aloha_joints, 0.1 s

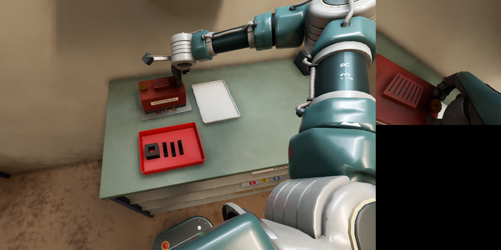R joints 104 47 -122 102 54 -58 86, 606 -210 121, -1 -1 -100, 96 -28 -1, 38, tips 15 20 124, 24 73 125, 6 73 125, -10 40 65, -22 39 59. Torso joints 777. Base. Head -24 57. Camera 117 -33 605, 49 -22 -84, -41 -91 0
[1.808, 0.829, -2.135, 1.773, 0.949, -1.015, 1.502, 0.39, 0.015, 0.020, 0.124, 0.024, 0.073, 0.125, 0.006, 0.073, 0.125, -0.010, 0.040, 0.065, -0.022, 0.039, 0.059, 0.777, 0.000, 0.000, 0.000, -0.422, 1.001]

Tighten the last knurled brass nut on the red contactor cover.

[1.834, 0.907, -2.173, 1.745, 1.076, -0.718, 1.025, 0.39, 0.015, 0.021, 0.124, 0.024, 0.073, 0.125, 0.006, 0.073, 0.125, -0.010, 0.040, 0.065, -0.021, 0.039, 0.059, 0.777, 0.000, 0.000, 0.000, -0.421, 1.000]
